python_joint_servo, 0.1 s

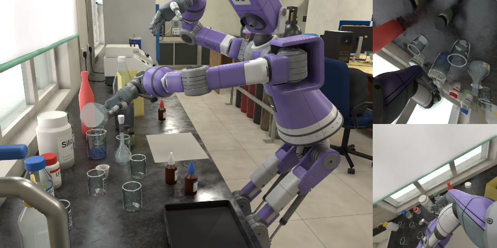R joints 133 45 -51 118 -93 92 -53, 460 -52 1266, 17 80 -57, 86 -41 -32, 96, tips 15 -12 123, 21 106 124, 4 106 125, -13 107 122. L joints 110 -3 -95 57 19 -94 -23, 680 64 960, 39 92 -2, -69 30 66, 0, tips 18 -41 123, 20 -54 126, 5 -49 123, -13 -48 121. Torso joints 385. Camera 591 1204 1302, -16 -93 -32, -99 16 2
right.servo_j([2.316, 0.785, -0.886, 2.064, -1.628, 1.606, -0.927])
right.gripper.move(0.096)
right.move_thumb(0.015, -0.012, 0.123)
right.move_index(0.021, 0.106, 0.124)
right.move_middle(0.004, 0.106, 0.125)
right.move_ring(-0.013, 0.107, 0.122)
left.servo_j([1.917, -0.055, -1.653, 0.995, 0.338, -1.644, -0.405])
left.gripper.move(0.000)
left.move_thumb(0.018, -0.041, 0.123)
left.move_index(0.020, -0.054, 0.126)
left.move_middle(0.005, -0.049, 0.123)
left.move_ring(-0.013, -0.048, 0.121)
torso.move(0.385)

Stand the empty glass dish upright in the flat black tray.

right.servo_j([2.317, 0.784, -0.886, 2.064, -1.628, 1.606, -0.926])
left.servo_j([1.928, -0.033, -1.625, 1.018, 0.359, -1.641, -0.412])
left.move_thumb(0.009, -0.071, 0.106)
left.move_index(0.019, -0.028, 0.111)
left.move_middle(0.005, -0.043, 0.120)
left.move_ring(-0.011, -0.041, 0.117)
